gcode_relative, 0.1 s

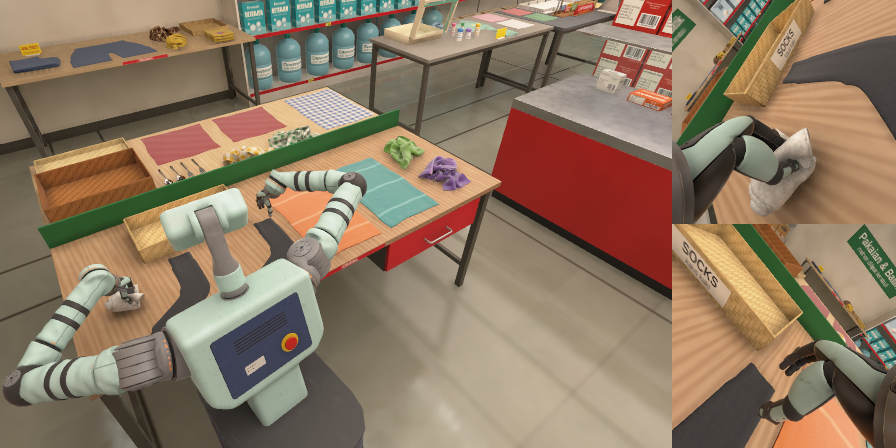R 602 -370 847, 0 0 -100, 100 0 0, 50, tips 13 8 105, 17 71 105, 4 71 106. L 547 186 794, -6 4 -100, -85 52 8, 5, tips 14 -32 103, 18 -49 105, 4 -51 103. Base. Camera -524 226 1814, 59 -50 -64, -65 -76 0

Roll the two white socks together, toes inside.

T1 G91 G1 X0.0 Y0.0 Z0.0 A0.0 B0.0 C0.0 S50.4
T2 G91 G1 X2.9 Y-1.0 Z3.6 A1.4 B2.6 C0.7 S0.0
